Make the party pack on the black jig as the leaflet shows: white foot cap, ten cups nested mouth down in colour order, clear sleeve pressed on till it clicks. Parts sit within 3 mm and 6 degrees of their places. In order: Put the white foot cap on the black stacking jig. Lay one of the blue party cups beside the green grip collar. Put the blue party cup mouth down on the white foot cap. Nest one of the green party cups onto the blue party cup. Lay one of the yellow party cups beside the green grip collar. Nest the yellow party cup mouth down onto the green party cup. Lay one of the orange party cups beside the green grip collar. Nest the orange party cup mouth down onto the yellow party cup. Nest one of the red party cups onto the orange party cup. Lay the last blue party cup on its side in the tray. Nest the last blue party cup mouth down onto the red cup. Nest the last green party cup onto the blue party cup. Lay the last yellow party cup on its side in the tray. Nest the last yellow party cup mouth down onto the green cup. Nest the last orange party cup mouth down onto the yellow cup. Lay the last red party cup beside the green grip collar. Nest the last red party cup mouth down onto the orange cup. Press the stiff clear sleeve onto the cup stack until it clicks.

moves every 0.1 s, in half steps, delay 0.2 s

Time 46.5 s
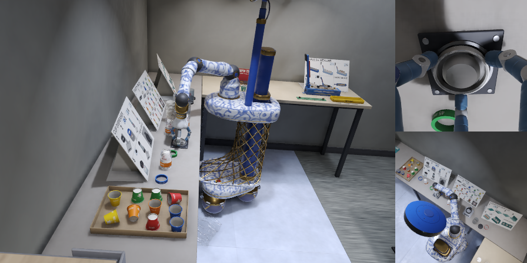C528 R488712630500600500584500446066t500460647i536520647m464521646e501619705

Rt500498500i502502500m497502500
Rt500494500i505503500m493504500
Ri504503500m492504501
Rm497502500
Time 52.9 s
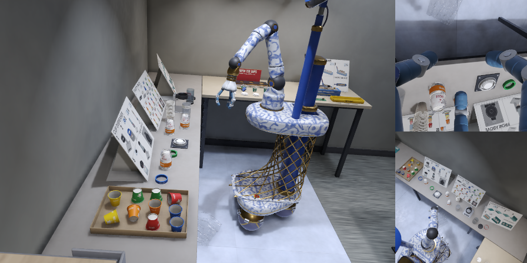C528 R553669664487596477454473415065t500460647i535521647m465520647e613561722

B500553499
B501553499
B501553500
B500554500
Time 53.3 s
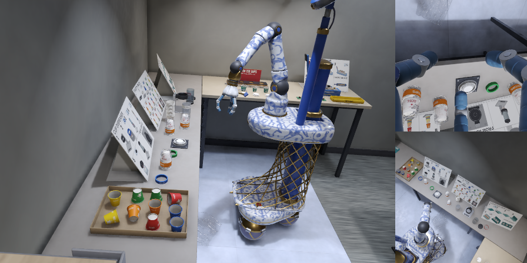C528 R553669644487596477454473415065t500460647i535521647m465520647e612561699

B500555500
B500555500
B501554500
B501554500
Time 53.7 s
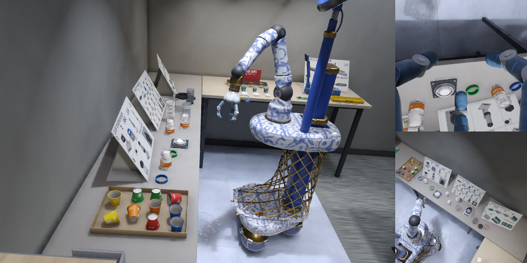C528 R552669616487596477454473415065t500460647i535521647m465520647e612561675

B500553500
B500552500
B500551500
B501549499
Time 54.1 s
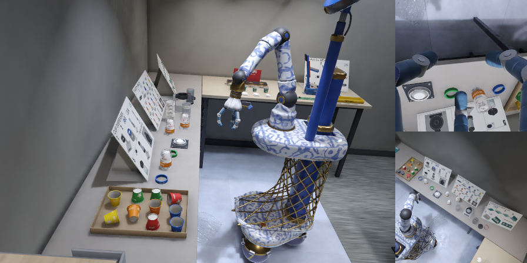C528 R551669596487596477454473415065t500460647i535521647m465520647e611561651

B501547499
B500545500
B500543500
B500540500
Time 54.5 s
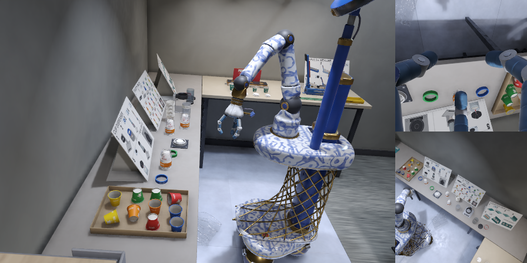C528 R551669573487596477454473415065t500460647i535521647m465520647e611561630

B500537500
B500534500
B500531500
B500528500
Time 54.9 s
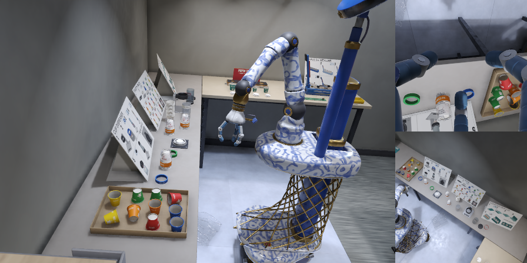C528 R550669557487596477454473415065t500460647i535521647m465520647e610561614

B501525500
B501521500
B500517500
B500513500
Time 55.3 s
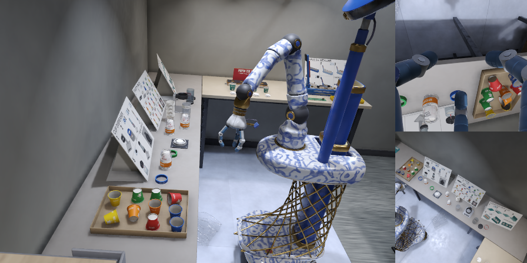C528 R550670546487596477454473415065t500460647i535521647m465520647e610561603

B500509500
B500505500
B501503500
B506507500
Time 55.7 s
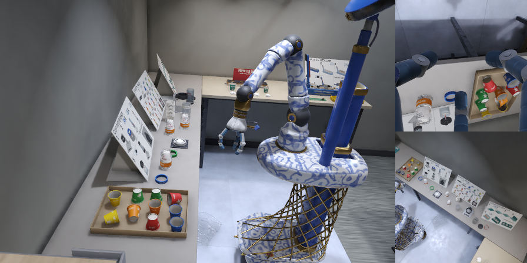C528 R550669543487596477454473415065t500460647i535521647m465520647e610561598

B513514500
B521523500
B528531500
B534537500
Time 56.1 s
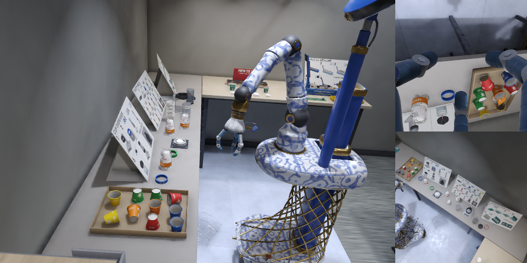C528 R543669535487596477454473415065t500460647i535521647m465520647e604561592

B538541500
B541544500
B543547500
B543547499
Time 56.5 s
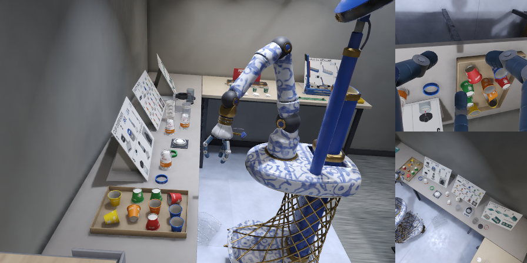C528 R528669520487596477454473415065t500460647i535521647m465520647e587561575

B541545499
B538542500
B534537500
B528531500
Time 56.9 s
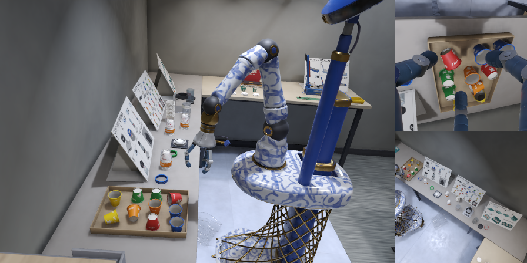C528 R509670500487596477454473415065t500460647i535521647m465520647e569561555

B521523500
B513514500
B506506500
hold
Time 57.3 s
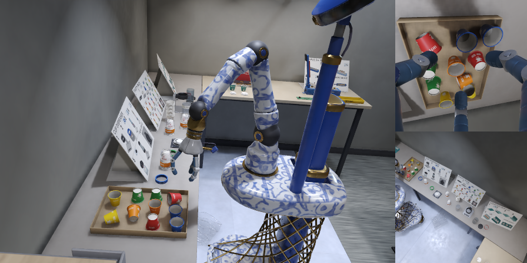C528 R499670489487596477454474415065t500460647i535521647m465520647e559561545

hold
hold
R500510500
R500522500
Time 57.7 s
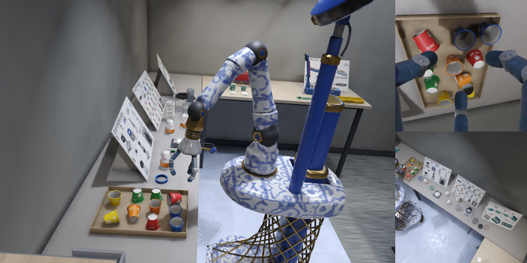C528 R499670489487596477454473415065t500460647i535521647m465520647e559561545

R497538500499502501500
R496552501
R493560501499502501500
R492556500500502500500
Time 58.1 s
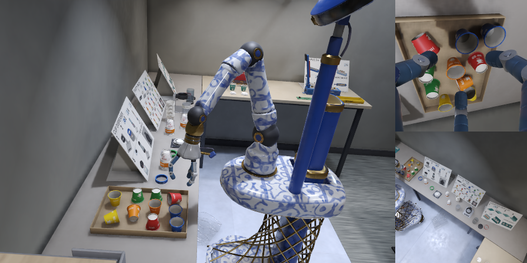C528 R498678490487596476453473416065t500460647i535521647m465520647e552563545

R494542500
R497526500
R500510500
hold
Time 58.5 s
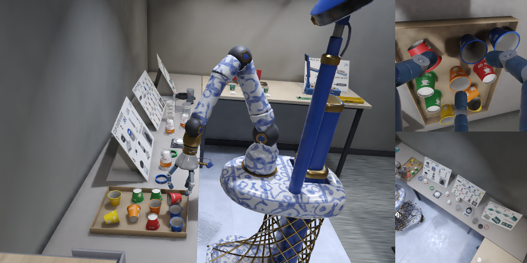C528 R497687489487596476452473416065t500460647i535521647m465520647e543567544

hold
R500500500500502500500
hold
R499508496
